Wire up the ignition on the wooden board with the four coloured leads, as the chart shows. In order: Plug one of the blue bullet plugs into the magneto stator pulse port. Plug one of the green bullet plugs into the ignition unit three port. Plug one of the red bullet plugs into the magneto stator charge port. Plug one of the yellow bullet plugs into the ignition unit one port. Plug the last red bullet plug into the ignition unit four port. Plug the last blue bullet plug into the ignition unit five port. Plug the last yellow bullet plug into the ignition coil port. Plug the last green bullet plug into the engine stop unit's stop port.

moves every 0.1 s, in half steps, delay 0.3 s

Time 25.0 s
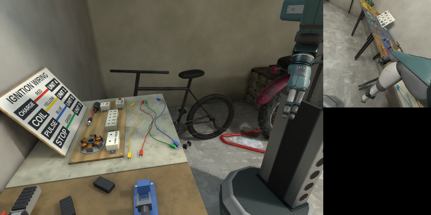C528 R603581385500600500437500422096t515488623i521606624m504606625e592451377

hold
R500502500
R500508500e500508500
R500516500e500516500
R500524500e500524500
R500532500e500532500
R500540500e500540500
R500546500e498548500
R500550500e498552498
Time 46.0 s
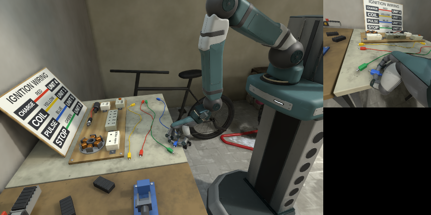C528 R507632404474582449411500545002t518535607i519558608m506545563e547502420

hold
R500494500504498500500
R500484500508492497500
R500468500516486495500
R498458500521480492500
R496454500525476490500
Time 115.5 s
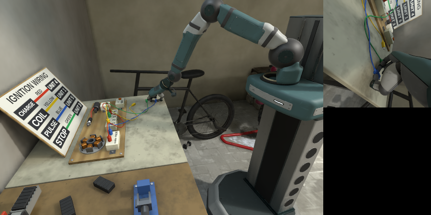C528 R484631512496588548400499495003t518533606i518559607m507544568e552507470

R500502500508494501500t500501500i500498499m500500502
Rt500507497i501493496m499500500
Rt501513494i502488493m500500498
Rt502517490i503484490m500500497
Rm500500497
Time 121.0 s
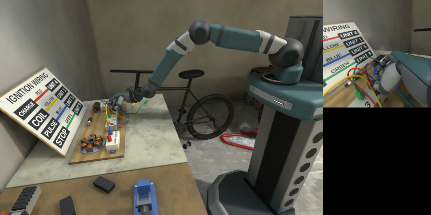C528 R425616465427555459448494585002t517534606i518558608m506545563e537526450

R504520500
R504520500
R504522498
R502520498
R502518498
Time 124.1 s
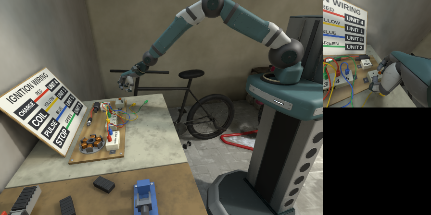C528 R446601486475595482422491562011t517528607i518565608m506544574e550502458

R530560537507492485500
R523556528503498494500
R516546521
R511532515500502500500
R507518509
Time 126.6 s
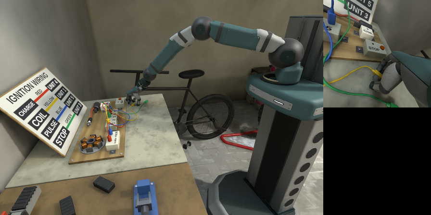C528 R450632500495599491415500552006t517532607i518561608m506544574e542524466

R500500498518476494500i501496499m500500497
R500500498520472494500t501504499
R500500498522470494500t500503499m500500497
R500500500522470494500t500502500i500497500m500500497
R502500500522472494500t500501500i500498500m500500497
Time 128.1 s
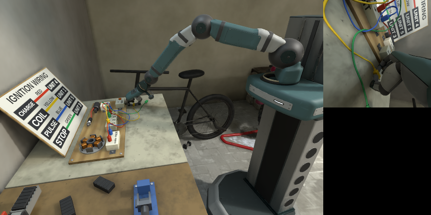C528 R450631501491589545401498484003t518532606i519558608m506543571e542522463

R502502500508494501500t500502499i500498499m500500501
Rt501507497i501493497m500500499
Rt501513493i502488492m500500497
R500502502500500500500t502515492i503486491
Rt502517491i503485491m500500497
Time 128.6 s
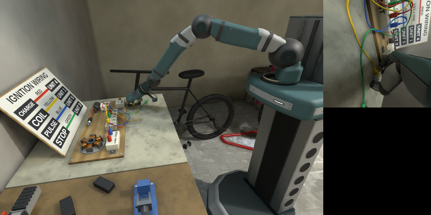C528 R450631502484582555404500472003t518533606i518558608m506543572e542522462

Rt502517490i503484490m500500497
Ri503484490m500500497
R500502500t502517490m500500497
hold
Rm500500497
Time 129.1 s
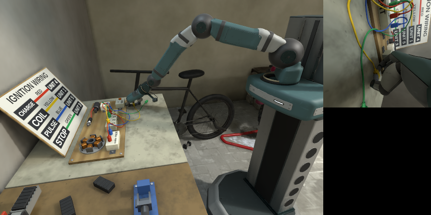C528 R450631502484582555404500472002t518534606i519557607m506543568e542522462

hold
hold
R500494500496504498500m500501499
R500484502490508499500
R498468504482516498500
R498456502476522496500
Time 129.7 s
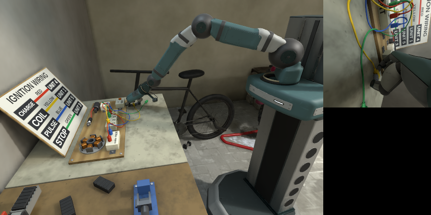C528 R450631502484582555404500472002t518534606i519557607m506543563e542521462

R498448502474524496500
R500450500474526496500
R498450500472528499500
R494448501474530500500
R496450500474530502500
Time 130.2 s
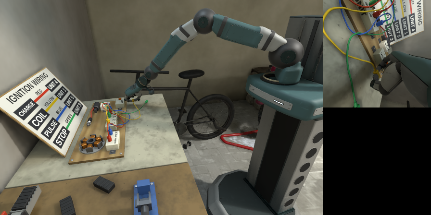C528 R451621501495592540401499489002t518534606i519557608m506544563e545515462

R494450501476530502500
R494454501476528504500
R492456501478530504500
R486462497479530508500
R480470496479530510500
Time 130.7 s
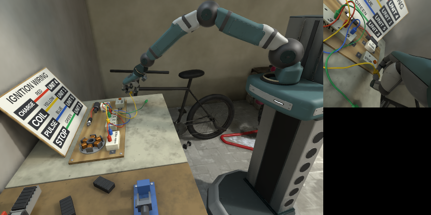C528 R450608501501599517402498517002t518534606i519557608m506544563e547509462

R473482494479528514500
R467492493482528518500
R461498490482526520500
R461500490482526522500
R461500490480526522500
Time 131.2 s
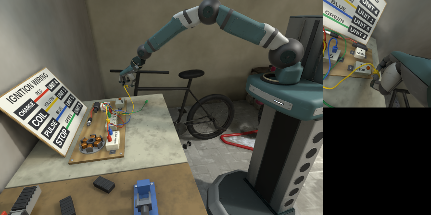C528 R444601499493600497410495544002t518534606i519557608m506544563e547509462

R459500490480524522500
R459502490480524522500
R459502490478524522500
R461502490478522522500
R461502490478522522500
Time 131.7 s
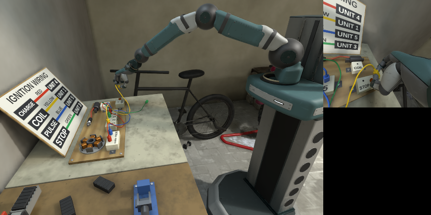C528 R432600496472594483425489565002t518534606i519557608m506544563e544515461

R461502490476520522500
R461502490476520522500
R461502492476520522500
R459504492476518522500
R461520492478516524500
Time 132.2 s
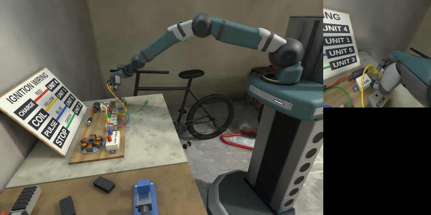C528 R421600492449581472442492581002t518534606i519557608m506544563e540523460

R467536491482512526500
R475548492488508523500
R484550496494504519500
R490544499497502514500
R494534501499502510500
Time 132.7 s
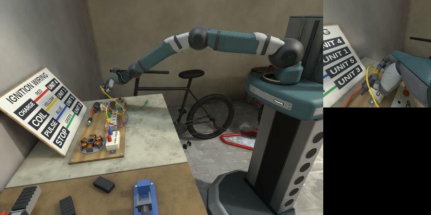C528 R410605490429562466455498589002t518534606i519557608m506544563e537538459

R496518500
hold
hold
hold
hold
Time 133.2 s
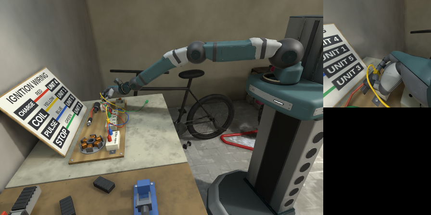C528 R407613489423554466457496590002t518534606i519557608m506544563e536548459

hold
R500506500496502502500
R500510500490504505500t502519489i503482489m500501500
R500512500492504505500
R500512500496502502500
R500514500
R500516500
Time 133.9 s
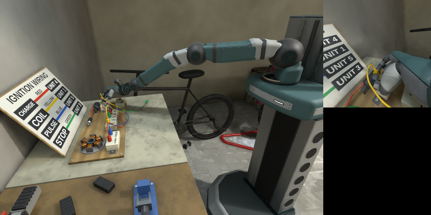C528 R407615489422552465459499591002t517534607i519557608m506545563e536550459

R502516500
R502520500
R502524500
R504526498
R504526498
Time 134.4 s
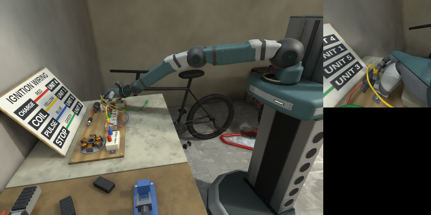C528 R407617489421550465459499591002t518534607i519557608m506545563e536554459

R502526498
hold
hold
R502520498
R504524498
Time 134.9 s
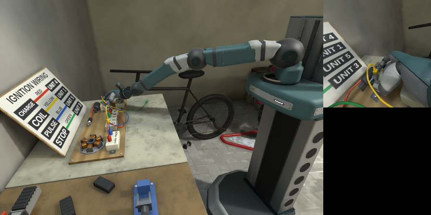C528 R408619489421550465459498591002t519534606i519557608m506545563e537556459

R504526498
R504528498
hold
hold
R500514498t500517490i503484489m500500501
R496502498t499508497i501493495m500499505
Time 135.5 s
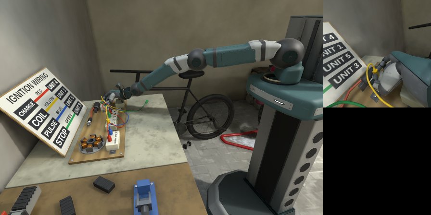C528 R408619489420550466459498591002t520534606i519557608m506545563e537556459

R496500498t498498500i499505498m500500506
R498500500t498496500i499507500m500498508
R506494503t499494501i499509500
R515484507500502500500t499495502i499505501m500499504
R523474510t500498500m500500503
R527468512502502498500
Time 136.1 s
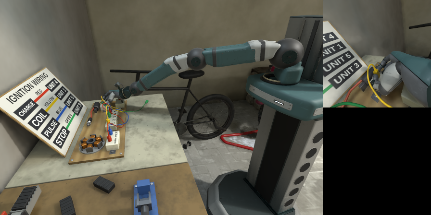C528 R407619489421551465459499591007t518531606i518562607m506544571e537554459

R521456508509498493500t500501499i500499500
R512446503517492486500
R504440502522488480500
R502438500526484477500
R510448503526484475500
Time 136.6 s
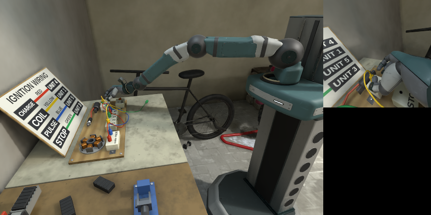C528 R413610492423555467459496591011t517528607i517565608m506543574e538536460

R523462506526484475500
R537482511526484475500
R545494514526482475500
R549500513526482475500
R551502513524482476500
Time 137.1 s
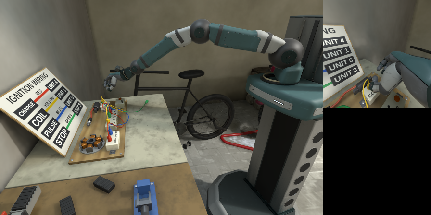C528 R417598493441576473444486582010t517529606i517565608m506543574e541522460

R554506515524482476500
R558512517524480476500
R562520518522480476500
R566526520522480476500
R570530520522478474500
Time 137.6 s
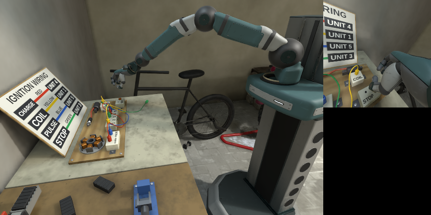C528 R432599498464592485428482567010t517529606i517565608m506543574e546512462

R570530522520478474500
R570530522518478474500
R570532522518478474500
R570536522516480476500
R566540520512482481500
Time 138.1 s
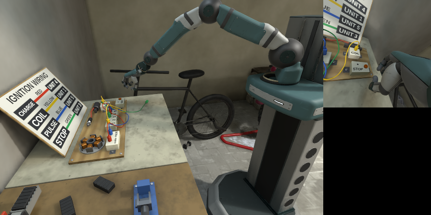C528 R452607504487599499413489548010t517529606i517565608m506543574e550506464

R556544517507490487500
R545546514503498494500
R535542511500502498500
R525530508500504500500
R513516505
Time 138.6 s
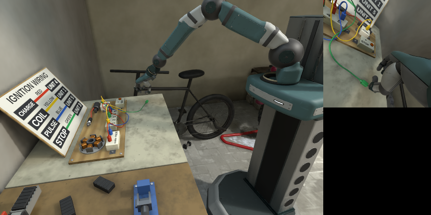C528 R469618509503599510406500534010t517529606i517565608m506543574e553505468

R506508501
hold
hold
hold
hold
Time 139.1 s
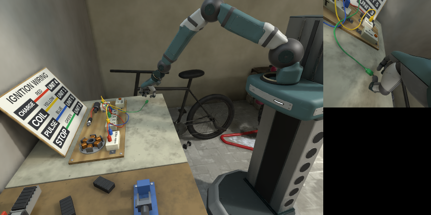C528 R474624510503599510407500536010t517529606i517565608m506543574e553506469

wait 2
R496502498502496498500
R492506497504492498500
R487514493508488497500
R483520492510486497500
R487524493508488499500
R494528497504494500500
R498522498
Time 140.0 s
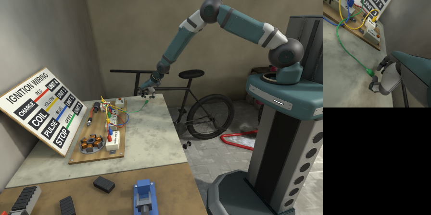C528 R472626510504599514404500529010t517529606i517565608m506543574e551509469

R500518498t500504500i500496500
R500510500t501504498i501496498m500500499
R500504500t500503500i500497500m500501500
R500502500502496500500t501504498i501495498m500500499
R500500500504494500500t500501501i500499501m500500501
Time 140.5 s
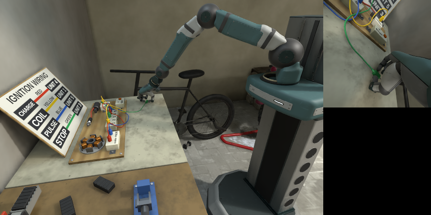C528 R470632509504599517403500525008t517530606i518563608m506543574e549513470

R500500498508490499500t500503499i501496499m500500499
R500500498514484499500t500505497i501494497m500500497
R500500498518478498500t500504497i501495497
R500500500522474498500t500503499i500496499m500500497
R500500498524474498500t500502500i500497500m500500497
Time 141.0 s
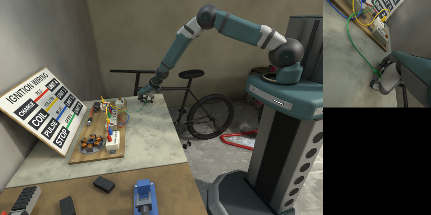C528 R470632509504598522402499520002t518534606i519559607m507543573e549513469

R500500498524474498500t500501500i500498500m500500497
R500500498524476500500i500499500m500500497
R502502498524478502500t501500500m500501498
R502502498522480502500m500501500
R500502500518484500500t500499501i500499500m500500502
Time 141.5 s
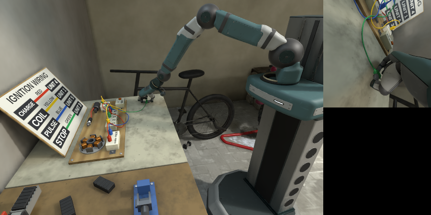C528 R470631510498591542400499496002t518534606i518559607m507543568e548513468

R500502500512490501500m500500503
R500502500508494501500t499501500i500498499m500500503
Rt500507497i501493496
R502502500502498500500t501513493i502488492m500500499
Rt502515492i503487492m500500497
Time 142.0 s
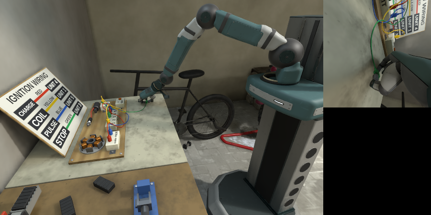C528 R470631510489583555402500481003t518533606i518559608m507544569e548513467

Ri503486492
Rt502516491i503485491m500500497
Rt502518490i503484490m500500497
R500500502m500500497
R500494500496504500500m500500497
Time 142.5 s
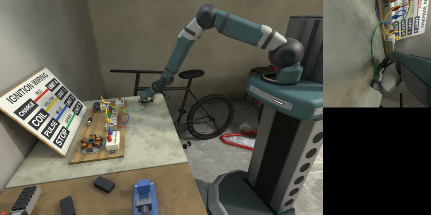C528 R470631510489582556402500480002t518534606i518558607m507544567e548513467

R500484500490508499500
R498468502482514498500
R498456502476522498500
R498454502474524498500
R496456500474526500500
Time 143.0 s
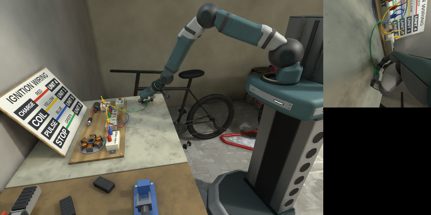C528 R470629510491585552401500484001t517535606i520558607m507544563e549510467

R490460499474528502500
R484464496474528506500
R482468496475528508500
R482470496477528508500t504518489m500501500
R484470496477528508500
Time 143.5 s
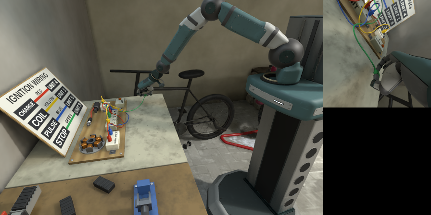C528 R469618509500595531400498508001t517535606i520558607m507544563e552504466

R483468494477528508500
R483468494477528508500
R482470496477528508500
R482470496477528508500
R481470494477528508500
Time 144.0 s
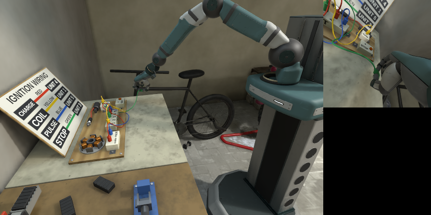C528 R464610507498600509407495535002t518535606i520558607m507545563e554501465

R479474492479528512500
R477480490479528514500
R471486491479528516500
R467490489482526520500
R464496485484524524500
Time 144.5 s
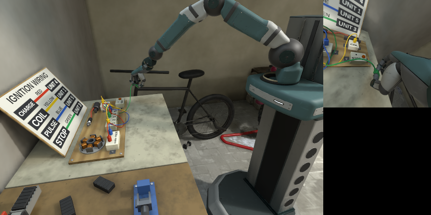C528 R458602504489599490420497559002t518535606i520558607m507545563e554500464

R462500485484522526500
R462502485482522526500
R462502485482522526500
R462500485480520526500
R462502485480520526500
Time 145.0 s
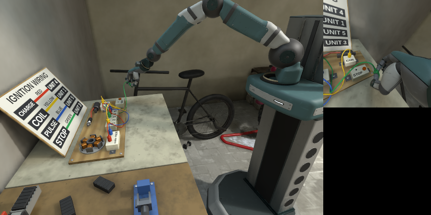C528 R448600500466592478436494577002t518535606i520558607m507545563e551503463

R460502486481518528500
R461506488481518528500
R463520487481514528500
R469536487484512526500
R477546490490508523500
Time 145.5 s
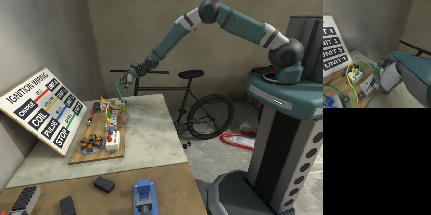C528 R437600496441575472453496588002t518535606i520558607m507545563e547510462

R486548495496504518500
R490544497499502514500
R492534497501500510500
R496518498501500506500
R500506500
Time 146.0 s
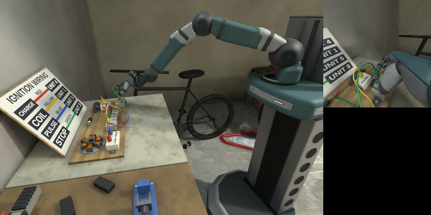C528 R429610494425559470461497592002t518535606i520558607m507545563e541523462

hold
hold
R502504500496502496500t505518489
R502510500493502495500
R502514500
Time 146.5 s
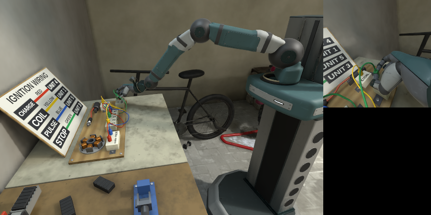C528 R428613493423556470461495592002t518535606i520558607m507545563e540526462

R500514500498500498500
R500514500500500498500
R500514500
R502514500
R504518500
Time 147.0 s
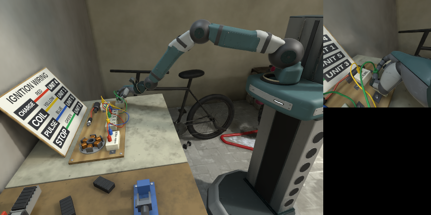C528 R428616493424557469462499592002t520535606i520558607m507545563e540528462

R502522500
R502524498
R502522498
R504522498
hold
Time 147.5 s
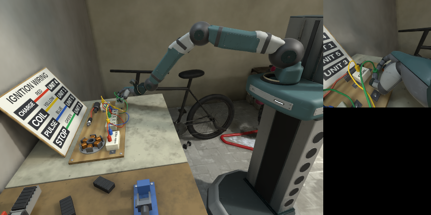C528 R429618494424557469462499592002t522535606i520559607m507545563e540529462

hold
R502520496t499517490i502483490
R502522496
R502526496
R503528494t498517490
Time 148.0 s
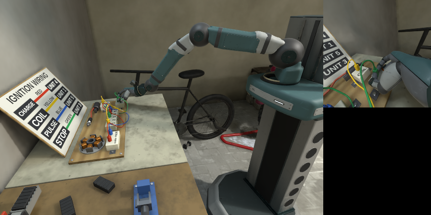C528 R429619494424557469462498592001t522535606i520559607m507545563e540530462

hold
hold
R501518494t499509495i502491495
R501510494t501500500i500499500
R501508494t500498500i500502500
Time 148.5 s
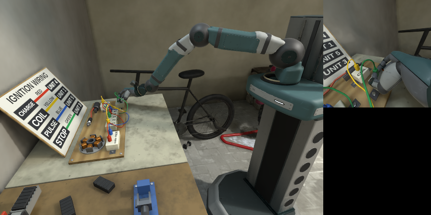C528 R429619494423557470462497592001t523535606i518558608m506544562e539530463

R501506494t500495502i499504500
R499496494t500496501
R494482497t500498500
R492472499t499500499i500501500m500499501
R494468499t497500499i500501500m500499505
